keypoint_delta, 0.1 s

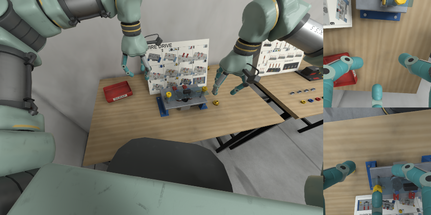R 244 306 328, 0 100 0, -91 0 41, 59, tips 0 -45 147, 29 17 147, -29 17 147. L -96 284 406, 0 100 0, 72 0 -69, 59, tips 0 45 147, 28 -17 147, -29 -17 147. Base. Camera 546, 0 80 60, 100 0 0

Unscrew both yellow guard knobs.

R497509519486501500515501502t500512500i495497500m505497500 L523513496481500501520501501t500488500i495503500m505503500 B500500500
